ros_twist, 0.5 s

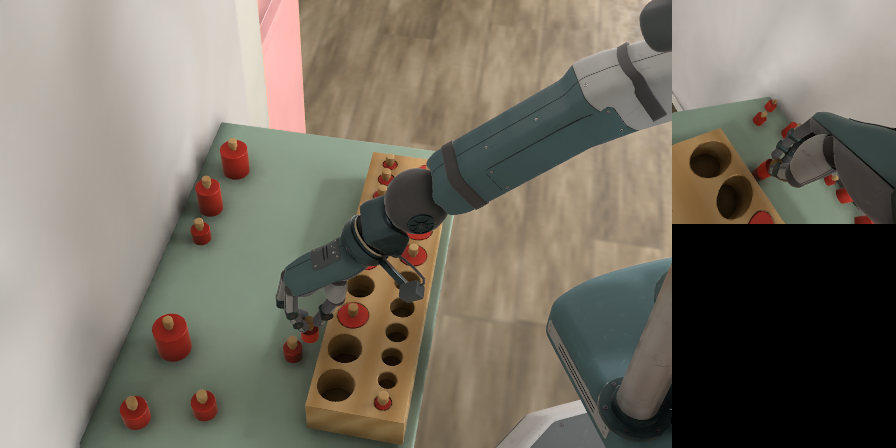R 154 537 107, 2 9 -100, 19 98 9, 4, tips 16 37 124, 24 57 125, 6 56 126. Base. Camera -516 673 1062, 64 -17 -75, -27 -96 -2

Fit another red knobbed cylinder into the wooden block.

twist: {linear: {x: -0.142, y: -0.134, z: 0.013}, angular: {x: 0.00, y: -0.01, z: 0.24}}
gripper: {position: 0.000}
thumb: {thumb_x: 0.000, thumb_y: 0.000, thumb_z: 0.000}
index: {index_x: -0.002, index_y: -0.003, index_z: -0.001}
middle: {middle_x: 0.000, middle_y: 0.000, middle_z: 0.000}
cmd_vel: {linear: {x: 0.000, y: 0.000}, angular: {z: 0.000}}
